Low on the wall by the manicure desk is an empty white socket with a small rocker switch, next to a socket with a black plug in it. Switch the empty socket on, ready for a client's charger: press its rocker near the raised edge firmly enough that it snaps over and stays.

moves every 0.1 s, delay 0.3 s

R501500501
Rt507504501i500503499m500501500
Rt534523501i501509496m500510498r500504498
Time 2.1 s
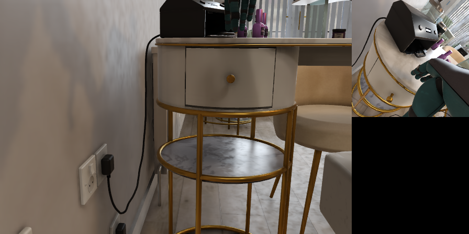C513 R532492440500600500509500600093t515490622i521603619m504605623r487605619l472601598e549455398

Rt556553489i503523487m500522492r498514493l497504497
Rt551578469i505529479m500531485r497523486l494509493
Rt515586455i504526478m501534477r496529478l491515487
Rt486566461r497520483l492515485
Rt481534479i501503497m500509492l495506494
Rt487511495i499495506m500499501r499505495l498502498
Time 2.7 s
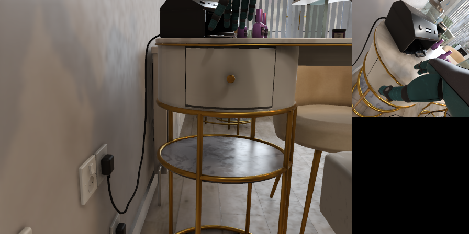C513 R532492440501600500509500600073t572538613i524625607m504626616r486619613l469606596e549455398

Rt495493507i494477519m499477517r500494506l499499501
Rt491478512i491448527m499432522r502456523l501481514
Rt482465510i492430520m501405498r506411509l509443516
Rt470457499i498437506m503416471r508406478l516424495
Rt473466494i500462498l516437474
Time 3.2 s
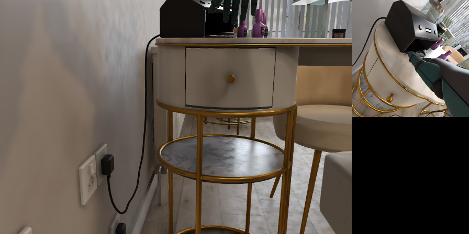C513 R532492440501600500509500600021t559600578i524631602m504642605r483639596l461618584e549455398

Rt483478494i501484497r503476471l514469471
Rt493491497m500496493l508492484
Rt497497498i501496499m500499496r500497493l502498494
R497500496498501502500t498498499r500499496l501499497
R490500489497503506500t499499499i500497499
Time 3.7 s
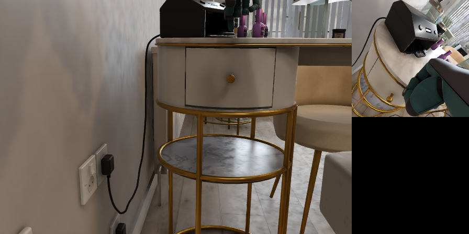C513 R532492440501600500509500600000t526549583i517554621m506538591r491534585l478534578e549455398

R483503484495506509500t499499498
R477508480493508511500t499500499
R472514480491509512500
R470521482490510513500t499500500
R468527486490510513500
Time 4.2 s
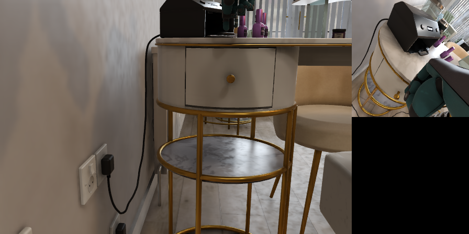C513 R527493436493600496513504599000t523545581i518550619m506537587r491531578l481532571e547454396

R467533489490510513500
R467537492490511514500
R467541495490511514500
R468543496490511513500
R468545496490511513500
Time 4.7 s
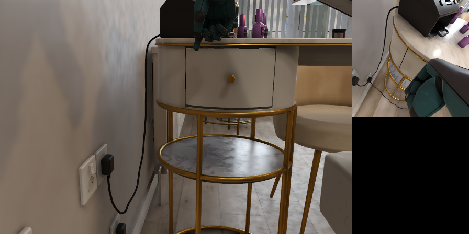C513 R510505426469594484527525593000t522545580i518550619m506537586r491531578l481532571e539462394

R469546497490512514500
R471547497491512514500
R473547496491512513500
R474548496491512513500
R474546497491512513500
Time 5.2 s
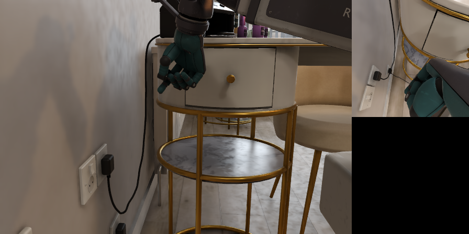C513 R491528423444580477537549579000t522545580i518550619m506537586r491531578l481532571e531481397

R475545497491512513500
R477542497491513513500
R480539497491513512500
R482534497492512511500
R485529497493511510500
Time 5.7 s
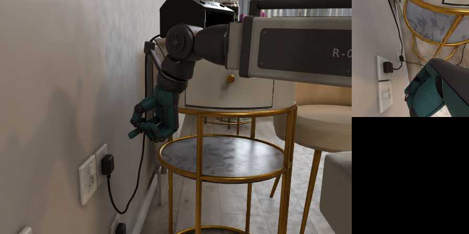C513 R476552421423560480538570561000t522545580i518550619m506537586r491531578l481532571e526504397

R489522498494509508500
R494514499496506505500
R497507500498503503500
hold
hold
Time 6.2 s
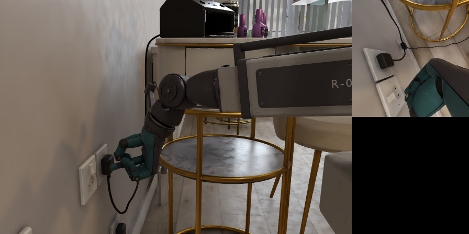C513 R466569419410542490534584542000t522545580i518550619m506537586r491531578l481532571e523521396

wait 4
R501499501
hold
hold
R499500501
R495500501
R491500500
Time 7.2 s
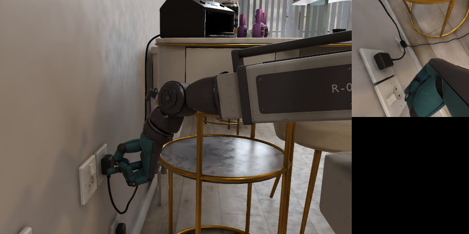C513 R465571419408539492533585540000t522545580i518550619m506537586r491531578l481532571e523523396

R488500500
R488501501
R490500501
R492499501
R493499501
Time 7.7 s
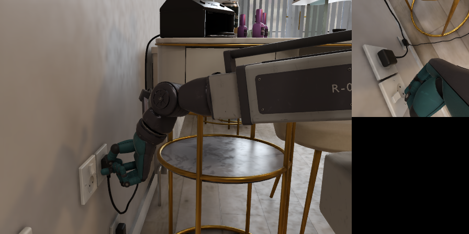C513 R461571419408540492533585540000t522545580i518550619m506537586r491531578l481532571e520524396

R493500501
R494500501
R495499501
R496499501
hold
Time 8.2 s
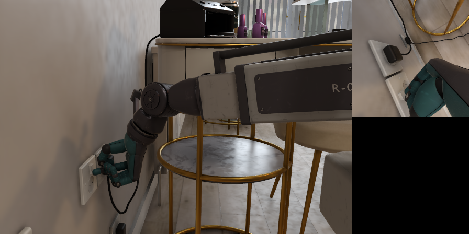C513 R456571419408540492533585540000t522545580i518550619m506537586r491531578l481532571e515524397

hold
R505500501
R515500501499499499500
R528500502497498497500
R537500503495497495500
R541501505494496494500
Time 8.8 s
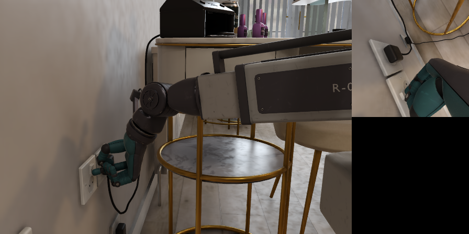C513 R457571420408539492533585540000t522545580i518550619m506537586r491531578l481532571e515524397

R539502505494496494500
R530501504495497495500
R520500503497498497500
R510500501
hold
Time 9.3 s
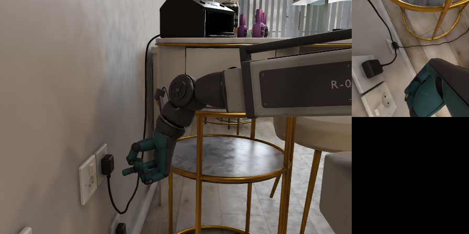C513 R475572421413546484538586535000t522545580i518550619m506537586r491531578l481532571e529521402

hold
hold
hold
hold
hold
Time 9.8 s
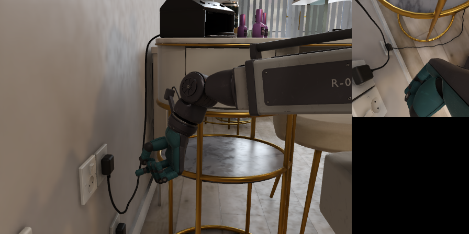C513 R480572421414548481540585533000t522545580i518550619m506537586r491531578l481532571e532521403

hold
hold
hold
hold
hold
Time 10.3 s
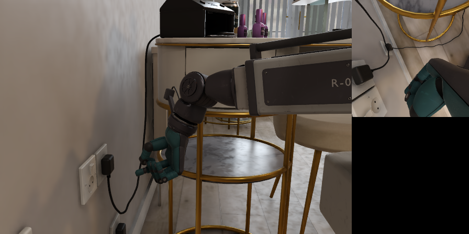C513 R480572421414548481540585533000t522545580i518550619m506537586r491531578l481532571e532521403

done
